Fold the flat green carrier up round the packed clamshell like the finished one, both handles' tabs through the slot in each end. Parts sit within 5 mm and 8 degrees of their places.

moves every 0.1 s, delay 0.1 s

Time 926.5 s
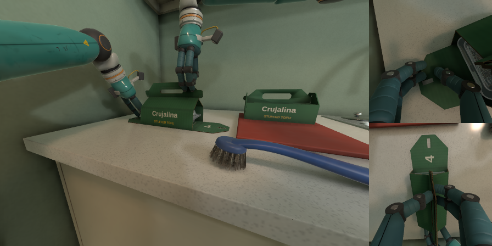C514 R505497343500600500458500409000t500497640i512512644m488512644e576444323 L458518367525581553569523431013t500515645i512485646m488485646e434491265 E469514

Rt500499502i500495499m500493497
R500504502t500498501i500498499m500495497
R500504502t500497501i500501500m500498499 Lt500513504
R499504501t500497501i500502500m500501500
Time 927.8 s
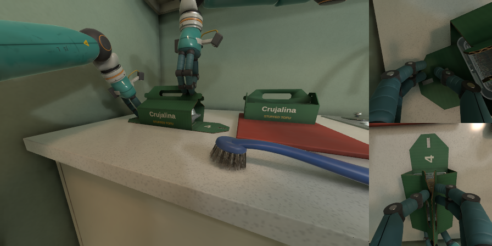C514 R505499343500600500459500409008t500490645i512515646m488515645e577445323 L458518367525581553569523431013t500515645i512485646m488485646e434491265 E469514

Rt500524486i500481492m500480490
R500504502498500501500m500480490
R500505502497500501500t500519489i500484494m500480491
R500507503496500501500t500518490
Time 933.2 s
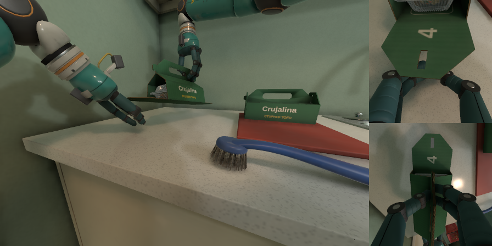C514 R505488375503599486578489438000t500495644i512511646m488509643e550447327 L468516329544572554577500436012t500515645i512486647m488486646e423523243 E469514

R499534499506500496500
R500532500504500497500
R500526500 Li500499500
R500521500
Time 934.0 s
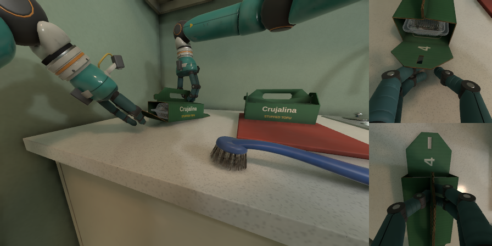C514 R505507375509599493577489437000t500495644i512510647m488509643e555455329 L468516329544572554577500436013t500515645i512485647m488486646e423523243 E469514

hold
hold
R502503501 L499496506500503500500i500501500
R502503500 L498492512500506500500
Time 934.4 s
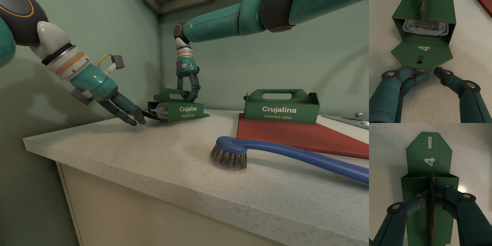C514 R505507375508599493577489437000t500495644i512510646m488508643e555455329 L468516329544572554577500436013t500515645i512485647m488486646e423523243 E469514

R503503500 L499490515500505501500
R502502499 L502489515
R502502499 L506489513e508489512
L507491510
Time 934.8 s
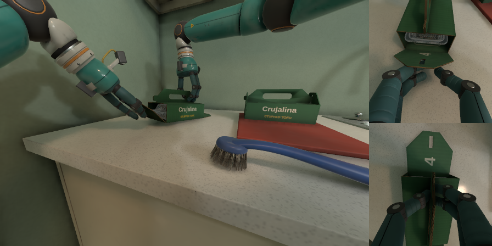C514 R505507374508599493577489437000t500494644i512511646m488508643e556455329 L468512334547572551573500432012t500515645i512486647m488486646e423517248 E469514

L505494506i500499500
hold
hold
hold
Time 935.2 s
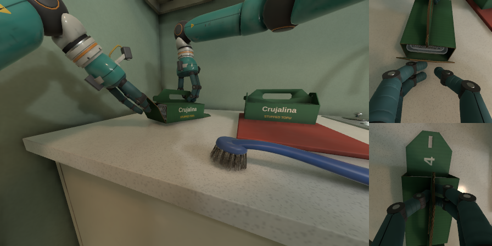C514 R505507374508599493577489437000t500494644i512511646m488508642e556455329 L470510337547572551573500432012t500515645i512486646m488486646e425514251 E469514

L502503503500502500500
R500502501 L504505507500504500500
L505504509
L504502509
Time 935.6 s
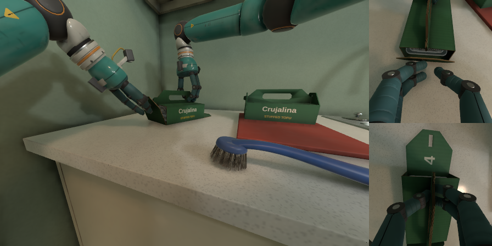C514 R505507374509599493577489437000t500494644i512511646m488508643e556455329 L471511338549572549571500429012t500515645i512486646m488486646e426514252 E469514

L504501507i500498501
L504501506
L504501505
L503500504
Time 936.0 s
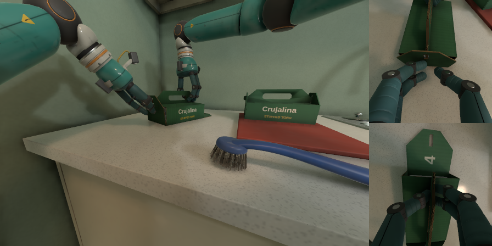C514 R505507374509599493577489437000t500494644i512511646m488508643e556455329 L473511341549572549571500429012t500515645i512486647m488486646e427512253 E469514

L502500503
L502500503
Rt500519490i500484493m500476484
hold
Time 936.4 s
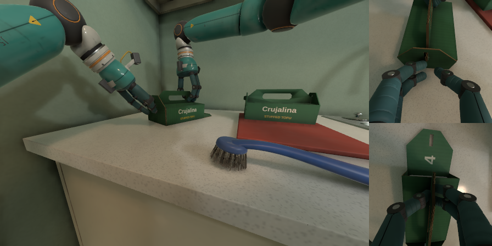C514 R505507375509599493577489437000t500494644i512511646m488508643e556455329 L473511342549572549571500429013t500515645i512485647m488486646e428511254 E469514

hold
L502500502
L503500503
L503500503i500499500
L503499503
hold
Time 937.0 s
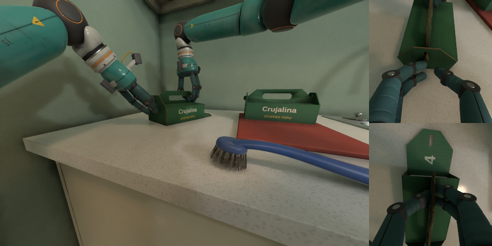C514 R505507375509599494577489437000t500494644i512511646m488508642e556455329 L474511343549572549571500429012t500515645i512486646m488486646e428511254 E469514

hold
hold
R498494500 L501500496500500499500
R498487500 L498500489500498499500i500497501
R498480500 L492500478500495500500i500498501e494516487
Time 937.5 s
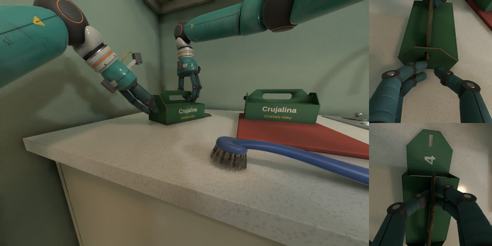C514 R505507375509599493577489437000t500494644i512511646m488508643e556454329 L474511342549572549571500430012t500515645i512486646m488486646e428511254 E469514

R499477500500499500500 L487500469500494500500i500500501e491521482
R497477501500494500500 L483503466500495500500i500501500e487521478
R494479503500487500500 L481506467500496500500e485520476
R489484505499477500500 L478509468e485518475
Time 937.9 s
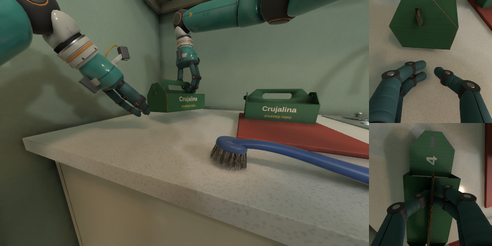C514 R504498375509599494579489440000t500494645i512511646m488508642e553451328 L469511331545572553576500435013t500515645i512484647m488486646e424519247 E469514

R484490506499468500500 L478510471e486516476
R480493505500461500500 L483508479
R477496502501457500500 L489505487
R477498499500454500500 L495502494499500500500
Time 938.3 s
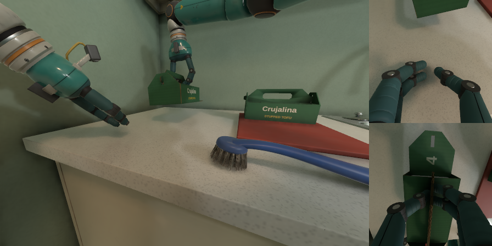C514 R498492377511599497597489479000t500494645i512511646m488508642e544448327 L460515319544572554577501437013t500515645i512485647m488486646e418526237 E469514

R477500495500454500500 L499501498
R478500491500454500500
R480500487500454500500
R483500483500454500500
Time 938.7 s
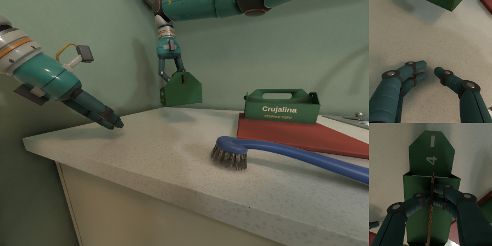C514 R488492376510599505589488545000t500494645i512511646m488508642e539448326 L459515317544572554578500437013t500515645i512485647m488486646e417526236 E469514

R486500481500454500500
R490500479499454500500
R493500478499454500500e517496501
R497500477500454500500i500485494e521496501
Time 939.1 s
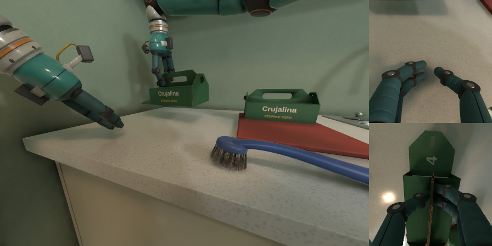C514 R482492368505599511540488591000t500494645i512511646m488508642e544448327 L459515317544572554577500437013t500515645i512485647m488486646e417526236 E469514

R501499476500454500500e521500502
R506500476499455500500
R509500478499455499500
R511500482500458499500
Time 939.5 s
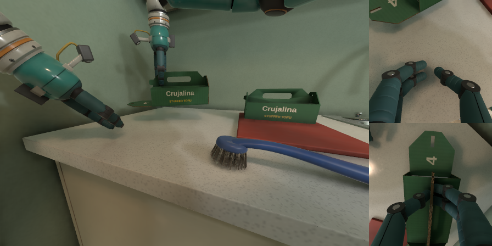C514 R481492358496599511473488596000t500494645i512510646m488507642e553448327 L459515317544572554577500437013t500515645i512485647m488486646e417526236 E469514

R511500485500464500500 L501500501
R509500490500473500500 L505501506
R507500494500482499500 L510501512
R504500497499491499500 L514502518
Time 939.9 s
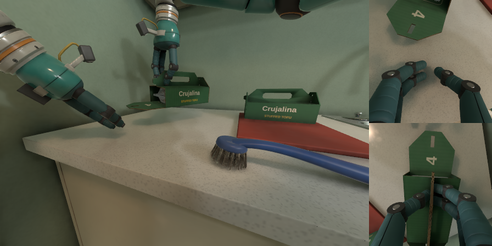C514 R486492351491599508428488569000t500494645i512510646m488507642e562449327 L460515319544572554577500437013t500515645i512485647m488486646e418526237 E469514

R501501499 L517502521e514494514
R500507500 L516501519e514495513
R500513500 L513500515
R500520500 L507501508
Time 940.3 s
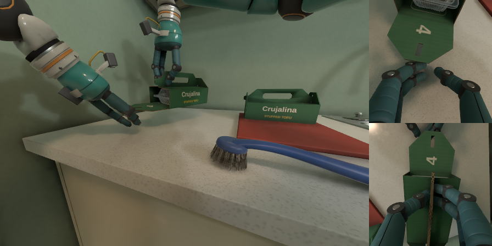C514 R487493350491599507423489563000t500494645i512510646m488508642e563450327 L466516326544572553577500437013t500515645i512485647m488486646e423524242 E469514

R499523500
R499523500 L500500500
R500521500
R500516499501500500500 Li500501499
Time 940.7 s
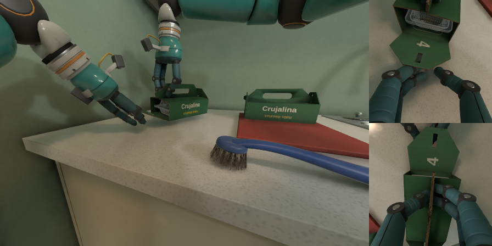C514 R486502351491599507423489563000t500494645i512511646m488507642e564454328 L468516329544572554578500437013t500515645i512485647m488486646e424523243 E469514

R500510500
R500505500 Li500501500
hold
hold
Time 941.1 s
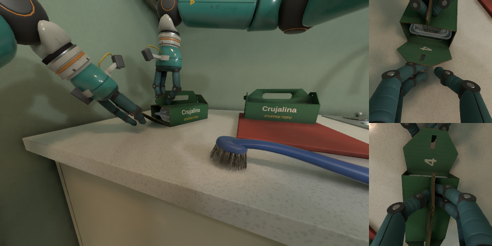C514 R486507351491599507423488563000t500494645i512511646m488507642e564456329 L468516329544572554577500437012t500515645i512486646m488486646e424523243 E469514

hold
R501502500 L502495506500502500500
L504490511500504500500
L506489515500505500500i500499500
R500503500 L506491516500506500500
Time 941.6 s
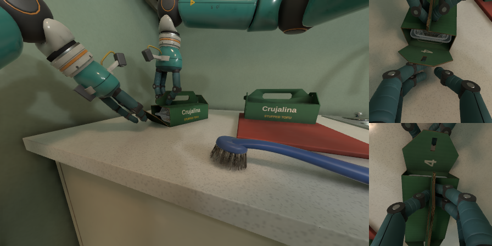C514 R487507351491599507423488563000t500494645i512511646m488507642e564456329 L469514331546572552576500435012t500515645i512486647m488486646e424520246 E469514

L507492516500506500500
L507494515500505500500
L508497513
L508499510
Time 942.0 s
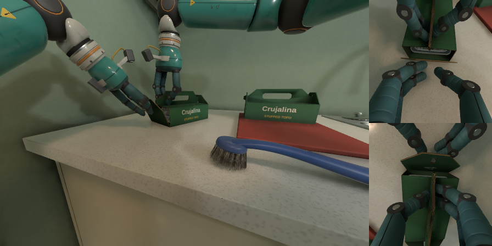C514 R486507351491599507423488563000t500494645i512511646m488507642e564456329 L472511337550572548570499428012t500515645i512486646m488486646e426514252 E469514

Rt500520489i500486495 L507499508i500498500
L506500506e508499503
L505500505i500498501
L503500504
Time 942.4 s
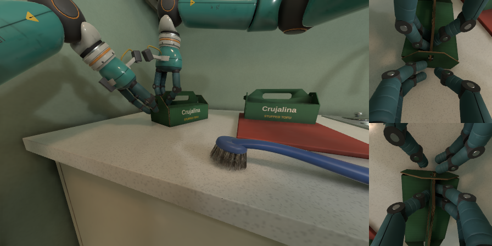C514 R487507351491599507423488563000t500494645i512511646m488507642e564456329 L475510341550572548569499428012t500515645i512486646m488486646e428512254 E469514

L503500504
L504500503
hold
L503500502i500496502
